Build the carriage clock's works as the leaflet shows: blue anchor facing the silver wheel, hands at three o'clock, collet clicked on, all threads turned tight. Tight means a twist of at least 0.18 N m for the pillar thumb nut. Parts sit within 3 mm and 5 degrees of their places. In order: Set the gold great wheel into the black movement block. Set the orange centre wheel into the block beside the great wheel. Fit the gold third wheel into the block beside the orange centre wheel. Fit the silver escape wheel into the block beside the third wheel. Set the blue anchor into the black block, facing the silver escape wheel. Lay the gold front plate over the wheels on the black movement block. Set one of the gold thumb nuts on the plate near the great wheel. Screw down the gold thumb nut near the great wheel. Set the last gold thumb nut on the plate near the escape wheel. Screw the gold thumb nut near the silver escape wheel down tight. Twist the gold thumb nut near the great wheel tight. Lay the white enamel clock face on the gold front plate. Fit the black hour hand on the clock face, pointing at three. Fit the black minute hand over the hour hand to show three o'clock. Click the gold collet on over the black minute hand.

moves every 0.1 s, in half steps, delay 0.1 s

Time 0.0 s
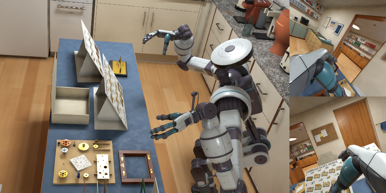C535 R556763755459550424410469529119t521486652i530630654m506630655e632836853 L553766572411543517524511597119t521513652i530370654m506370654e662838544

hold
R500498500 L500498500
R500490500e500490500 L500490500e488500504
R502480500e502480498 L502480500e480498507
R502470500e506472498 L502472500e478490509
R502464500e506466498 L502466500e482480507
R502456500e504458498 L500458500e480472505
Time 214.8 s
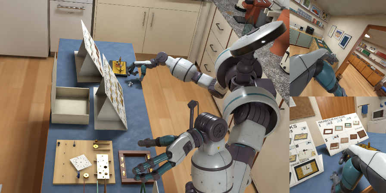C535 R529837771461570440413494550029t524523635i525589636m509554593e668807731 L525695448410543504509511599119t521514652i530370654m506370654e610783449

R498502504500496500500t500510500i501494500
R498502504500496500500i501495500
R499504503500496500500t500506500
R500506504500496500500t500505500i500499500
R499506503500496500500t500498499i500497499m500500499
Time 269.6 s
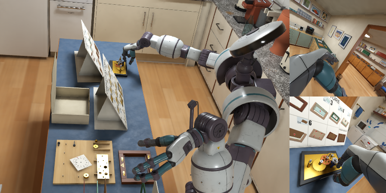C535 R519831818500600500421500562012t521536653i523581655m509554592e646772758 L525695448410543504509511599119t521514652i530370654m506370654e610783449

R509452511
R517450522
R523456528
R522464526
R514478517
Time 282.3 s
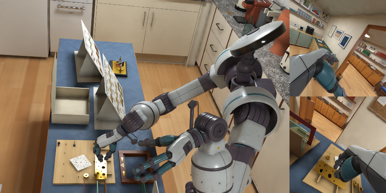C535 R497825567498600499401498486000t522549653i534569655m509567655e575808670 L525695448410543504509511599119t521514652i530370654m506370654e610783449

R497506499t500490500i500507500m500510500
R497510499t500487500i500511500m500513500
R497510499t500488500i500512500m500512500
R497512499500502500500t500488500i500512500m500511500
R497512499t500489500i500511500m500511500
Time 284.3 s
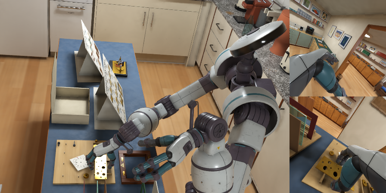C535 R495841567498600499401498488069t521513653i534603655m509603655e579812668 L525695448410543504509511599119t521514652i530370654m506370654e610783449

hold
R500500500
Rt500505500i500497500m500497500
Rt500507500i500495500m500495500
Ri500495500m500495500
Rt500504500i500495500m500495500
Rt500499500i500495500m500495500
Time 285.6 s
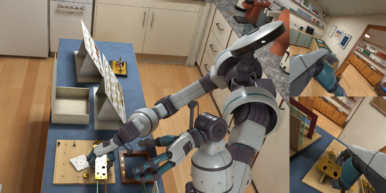C535 R495841567498600499401498488053t522521653i533594654m509594654e579812669 L525695448410543504509511599119t521514652i530370654m506370654e610783449

Rt502524496i499487498m499488497
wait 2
R500494500e495494503
R500490500e493494504
R500484500e494494502
R502482499e494496499
R500472500e492492498
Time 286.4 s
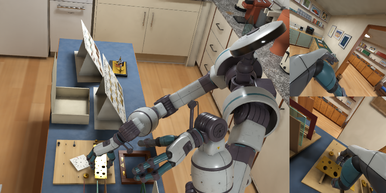C535 R495839567498600499401498488052t522521653i534594654m509593654e578811669 L525695448410543504509511599119t521514652i530370654m506370654e610783449

R500466500e490492499
R500460500e487490499
R502458499e485488498
R501456497 L500500500
R500462500
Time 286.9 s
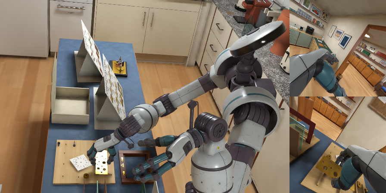C535 R495831567498600499401498488052t522521653i534594654m509593654e575809669 L525695448410543504509511599119t521514652i530370654m506370654e610783449

R500476500
hold
hold
hold
R500470500
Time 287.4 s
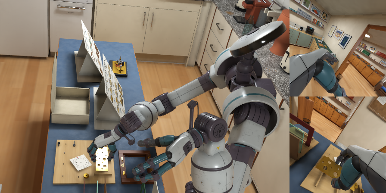C535 R495826567498600499401498488052t522521653i534594654m509593654e574807668 L525695448410543504509511599119t521514652i530370654m506370654e610783449

R500440500
R501410502
R503402512501500502500e468466502
R504402536500502507500e471462528
R504412562499502510500t501524495e472448571
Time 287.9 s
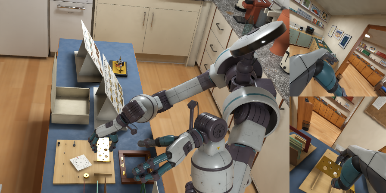C535 R495805569495600499401495488052t522521653i534593654m509593654e567800669 L525695448410543504509511599119t521514652i530370654m506370654e610783449

R508430583500500512500e486456592
R509436596500500514500e504470595
R512446600500502514500e522484590
R509444596500502514500e527482587
R508442594500502514500e529480586
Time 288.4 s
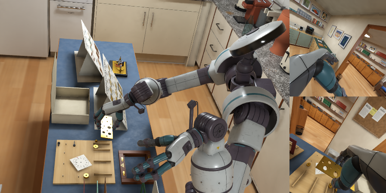C535 R496790591483599498402483489052t521521653i534593654m509593654e567794688 L525695448410543504510511599119t521514652i530370654m506370654e610784449

R509446596500502514500e533482585
R509446599500502514500e536480586
R509444599500502514500e541476586
R509446596500500514500e546480580
R509446596500500514500e554490570
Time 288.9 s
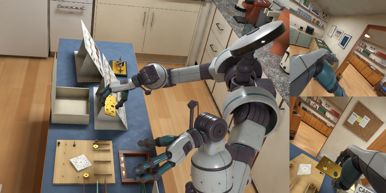C535 R498774618469595497406469491052t521521653i534593654m509593654e579788715 L525695448410543504510511599119t521514652i530370654m506370654e610783449

R509448599501502513500
R509452599501502513500
R508460602502502511500
R509470606504504507500
R508476609505504504500e571456578
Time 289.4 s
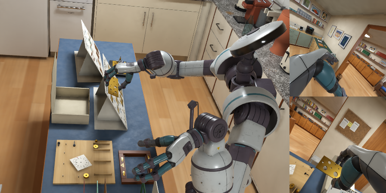C535 R499764642460591499409460491052t521521653i534593654m509593654e592784730 L525695448410543504510511599119t521514652i530370654m506370654e610784449

R507484607506504501500e576452577
R507488607507504500500e577450572
R507492607507504500500e579450564
R506492610507504500500e581448560
R506492610507506500500e581442555
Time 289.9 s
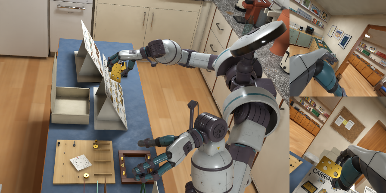C535 R500761670458591505409459492052t521521653i534593654m509593654e611772749 L525695448410543504510511599119t521514652i530370654m506370654e610784449

R508494609506506498500
R507492607508504497500
R507494607508504497500
R505492608507504500500
R508492609507504500500
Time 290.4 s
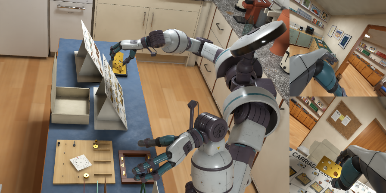C535 R501760699460591512408461493052t521521653i534593654m509593654e632756762 L525695448410543504510511599119t521514652i530370654m506370654e610783449

R508492609507504500500
R507494607506504498500e567394523
R505498608506504498500e561384518
R505508608505504497500
R506522606503502493500
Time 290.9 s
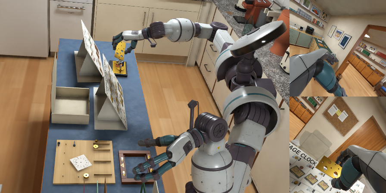C535 R503759728461590519408462494052t521521653i534593654m509593654e650730770 L525695448410543504510511599119t521514652i530370654m506370654e610783449

R505530604499500491500
R504542599496500491500e518444495
R504556595495500489500e506480498
R503560593494498487500
R502564592493498485500
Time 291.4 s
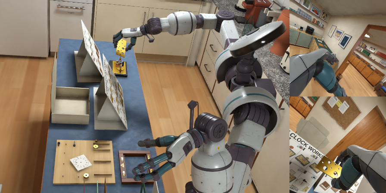C535 R504770754469594517405470494052t521521653i534593654m509593654e657711770 L525695448410543504510511599119t521514652i530370654m506370654e610783449

R502564589491498487500
R504566588493498485500
R503564590494498487500
R502562592494498487500
R503564590494498487500
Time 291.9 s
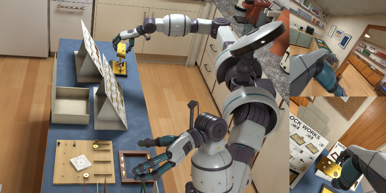C535 R505788777481598510402482494052t521521653i534593654m509593654e654723770 L525695448410543504510511599119t521514652i530370654m506370654e610783449

R502568589493498485500
R502566589493498485500
R502566589495498484500
R503564586496498486500
R502566577497498488500
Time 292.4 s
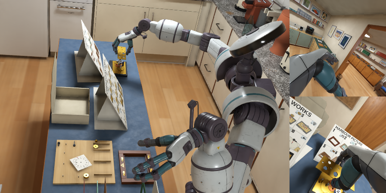C535 R506806800493600502401494492052t521521653i534593654m509593654e642748766 L525695448410543504510511599119t521514652i530370654m506370654e610783449

R502568563498500489500
R500560538500500493500
R500546514
R501524502
R502506499
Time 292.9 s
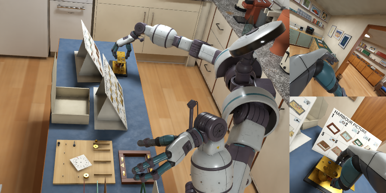C535 R506822811499600499400499491052t521521653i534593654m509593654e628760760 L525695448410543504509511599119t521514652i530370654m506370654e610783449

hold
hold
R500500500
R502502499
R502506496
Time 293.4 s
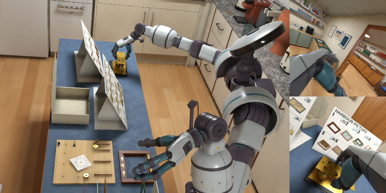C535 R506822811499600500400499491052t521521653i534593654m509593654e629760761 L525695448410543504509511599119t521514652i530370654m506370654e610783449

R502506496
R501506497
R498504501
R498504501
R498502501
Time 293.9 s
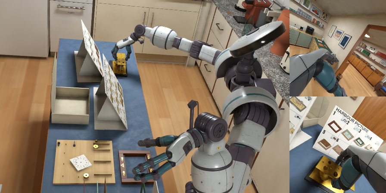C535 R506824810499600500400499491052t521521653i534593654m509593654e629761760 L525695448410543504509511599119t521514652i530370654m506370654e610783449

R498500501
R498500501
R500502500
hold
R500502500
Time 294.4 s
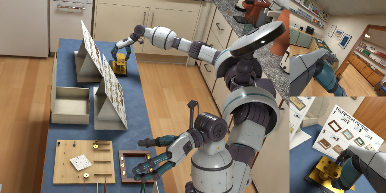C535 R506825811499600500400499491052t521521653i534593654m509593654e628761760 L525695448410543504509511599119t521514652i530370654m506370654e610783449

R500502500
R502502499
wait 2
R500498500
hold
R500500500
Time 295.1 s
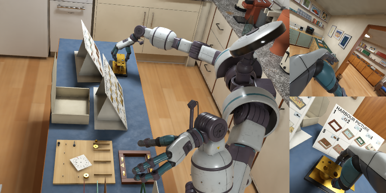C535 R506826811499600500400499491052t521521653i534593654m509593654e628761760 L525695448410543504509511599119t521514652i530370654m506370654e610783449

R500502500
R500506500
R500508500
R500508500
R500506500
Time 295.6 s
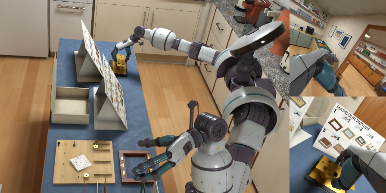C535 R506827811499600500400499491052t521521653i534593654m509593654e628762759 L525695448410543504509511599119t521514652i530370654m506370654e610783449

hold
R502502499
R500502500
R500504500
R500504500
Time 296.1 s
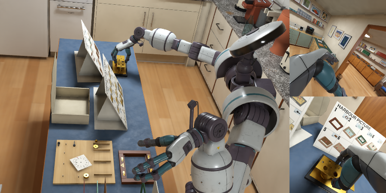C535 R506829811499600500400499491052t521521653i534593654m509593654e627763759 L525695448410543504509511599119t521514652i530370654m506370654e610783449

R500506500
R500506500
R500506500
R500504500
R500504500
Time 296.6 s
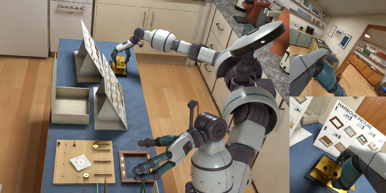C535 R506831811499600500400499491052t521521653i534593654m509593654e627764759 L525695448410543504509511599119t521514652i530370654m506370654e610783449

R500504500
R500504500
R500502500
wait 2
R500502500t501512498i499494499m500495499
Rt500499500i500499500m500499500
Ri500501500m500501500
hold
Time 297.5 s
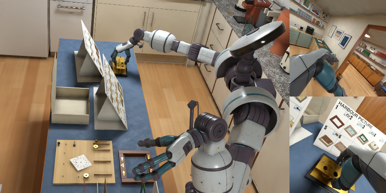C535 R506832811499600500400499491055t521519653i533594655m509594654e627764758 L525695448410543504509511599119t521514652i530370654m506370654e610783449

Rt500501500i500501500m500501500
Rt500499500i500501500m500501500
Rt500496500i500505500m500505500
Rt500494500i500507500m500507500
R500500500t500496500i500505500m500505500
Rt500499500
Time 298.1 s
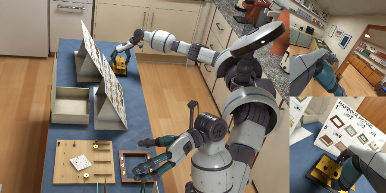C535 R506832811499600500400499491064t521515653i534599655m509599654e627764758 L525695448410543504509511599119t521514652i530370654m506370654e610783449

R500488500
R500468500
R499444510t500501500
R499432524
R497434533
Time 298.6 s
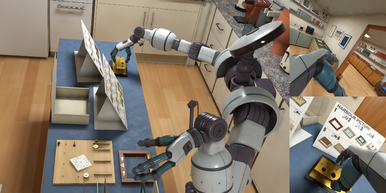C535 R506826811499600500400499491067t521514653i534601655m509601654e627762759 L525695448410543504509511599119t521514652i530370654m506370654e610783449

R498448534
R497468525e479478501
R499486513
hold
hold
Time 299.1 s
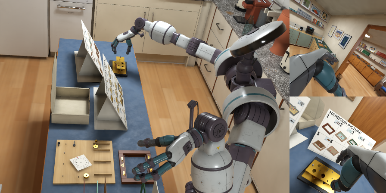C535 R505814818499600500400499491066t521515653i534601655m509601654e623756760 L525695448410543504509511599119t521514652i530370654m506370654e610783449

hold
Rt500499500i499501500m500499500
Rt500493501i497508501m499488497
Rt500483501i494519501m498464476
Rt501481501i492520500m499457453
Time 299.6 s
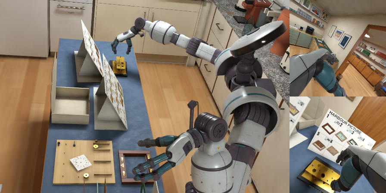C535 R505815818499600500400499491068t521513653i532604655m509598654e623757760 L525695448410543504509511599119t521514652i530370654m506370654e610783449

Rt501479498i493516498m501470447
Ri494510497m501488465
Rt500493498m501498486
Rm500499495
hold
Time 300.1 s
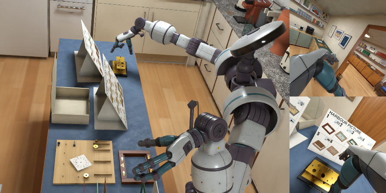C535 R505815818499600500400499491084t522487652i522629653m508554595e623757760 L525695448410543504509511599119t521514652i530370654m506370654e610783449

Re496508498
Re489522490
Re485534484
Re481538481
Re478540481
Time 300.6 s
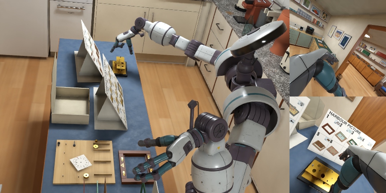C535 R505814818499600500400499491085t522486652i522630653m508554593e621760758 L525695448410543504509511599119t521514652i530370654m506370654e610783449

Re477538479
Re474534478
Re469530474
Re467530474
Re466528472
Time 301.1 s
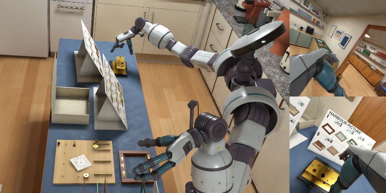C535 R505814818499600500400499491085t522486652i522630653m508554593e616770752 L525695448410543504509511599119t521514652i530370654m506370654e610783449

Re463526472
Re460522471
Re460518471
R499502498501500497500e468514480
Re482504490
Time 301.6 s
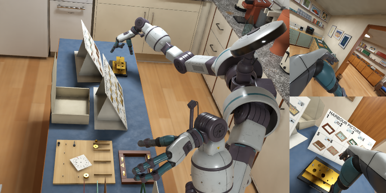C535 R505815818499600499400499491085t522486652i522630653m508554593e607777744 L525695448410543504509511599119t521514652i530370654m506370654e610783449

hold
hold
hold
R501500494
R503494472502498503500t500503501i500497501
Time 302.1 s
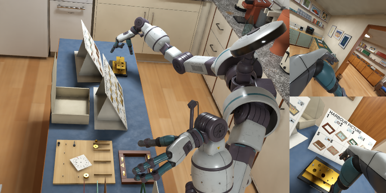C535 R505814818500600500400500491085t522486652i522630653m508554593e605778743 L525695448410543504509511599119t521514652i530370654m506370654e610783449

R511490443504496507500t500507501i500493502
R516488414505494508500t500510501i500490502
R521484396505492508500t500511501i500490501
R522482386506492510500t500510500i500490500
R521482384505492511500t500510500i500490500
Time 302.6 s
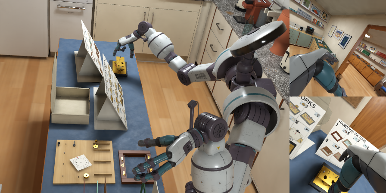C535 R509811796492599506401493486065t522500654i522616655m508554593e619797734 L525695448410543504509511599119t521514652i530370654m506370654e610783449

R521484384504492509500t500511500i500490500e542570447
R520484387504492509500t500511500i500490500
R519484385504492509500t500511500i500490500
R519482386506492510500t500510500i500490500
R521482384506492510500t500509500i500489500e535548447
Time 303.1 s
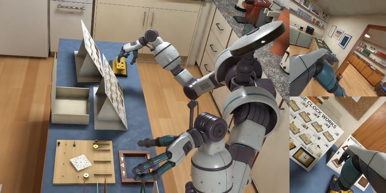C535 R514806770483598510403485480043t522515653i522601655m508554593e628811724 L525695448410543504509511599119t521514652i530370654m506370654e610783449

R522484386505492511500t499509500i500489500e531546445
R522484386504492509500t500509500i500494500e529542446
R519484386505492508500t500508500i500494500e530536447
R519482385506492510500t500501499i500495499e529534448
R519484385506492510500t501507498i502487498m500500497e529532448
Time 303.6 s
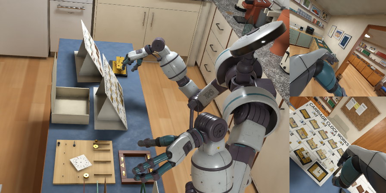C535 R520801741473595515407477472024t521528654i522589655m508554593e637823710 L525695448410543504509511599119t521514652i530370654m506370654e610783449

R519488385504490509500t500501500i500498500m500501500e526530448
R515484386504490509500t500503500i500498500e521524451
R512490385502488506500t501510498i501492498m500500498e516522454
R508496386500488504500t500500501i500503500m500500501e511520455
R503498386498486504500i499505501e505516459
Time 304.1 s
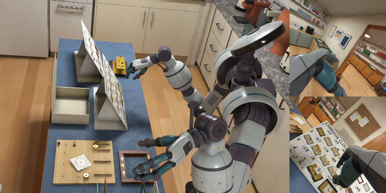C535 R524798709463592516412471463011t522535652i524579653m508554591e644831694 L525695448410543504509511599119t521514652i530370654m506370654e610783449

R499500387497484502500t499494501e498514461
R497504388497482499500e493512464
R494504387496482500500e489512464
R494506387496482500500e488512463
R494506387496482500500e487512461
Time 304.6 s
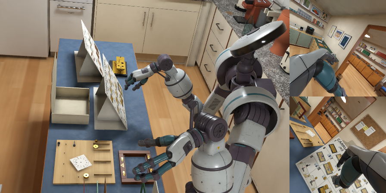C535 R524798682461591510418470452020t521530653i522586655m508554593e644834686 L525695448410543504509511599119t521514652i530370654m506370654e610783449

R494502387496482500500e484508460
R494504387494482499500e487506468
R495504389496482500500e492496503
R495504389496482500500e490496506
R494506390496482500500e480502484
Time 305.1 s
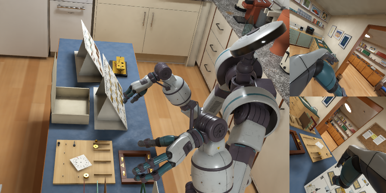C535 R523799652460592501426468441021t521529653i522586655m508554593e640835679 L525695448410543504509511599119t521514652i530370654m506370654e610783449

R488506389494484499500e471500488
R480510387495484496500e462492503
R470514391497486495500e447490496
R460520397499488491500e433486503
R451524401501490490500e425486491
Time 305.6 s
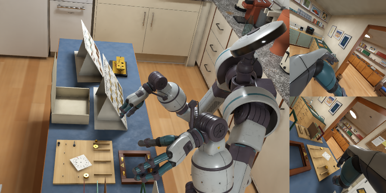C535 R518802623463593494433469432021t521529653i522586655m508554593e631834677 L525695448410543504509511599119t521514652i530370654m506370654e610783449

R441522405501492490500e415478493
R438528404500492488500e410472496
R436528408500494486500e403462508
R434526409500494486500e400454507
R434526409501494487500e400450500
